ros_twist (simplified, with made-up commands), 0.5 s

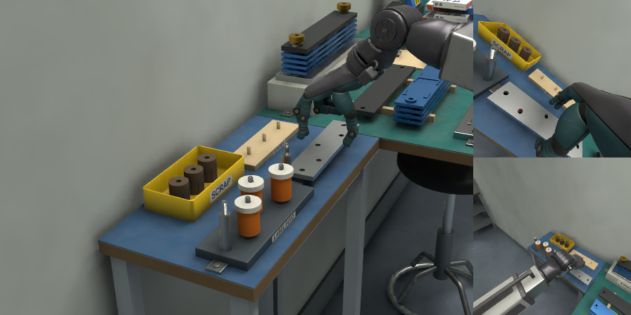R 678 82 46, 0 0 -100, 96 29 0, 68, tips 15 6 122, 24 89 123, 6 89 123, -8 32 78, -18 32 71. Base. Camera -23 962 575, 65 -61 -45, -70 -71 -4

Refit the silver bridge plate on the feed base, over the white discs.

twist: {linear: {x: 0.005, y: 0.001, z: -0.026}, angular: {x: 0.00, y: 0.00, z: 0.02}}
gripper: {position: 0.068}
thumb: {thumb_x: 0.000, thumb_y: 0.000, thumb_z: 0.000}
index: {index_x: 0.000, index_y: 0.000, index_z: 0.000}
middle: {middle_x: 0.000, middle_y: 0.000, middle_z: 0.000}
ring: {ring_x: 0.000, ring_y: 0.000, ring_z: 0.000}
little: {little_x: 0.000, little_y: 0.000, little_z: 0.000}
cmd_vel: {linear: {x: 0.000, y: 0.000}, angular: {z: 0.000}}
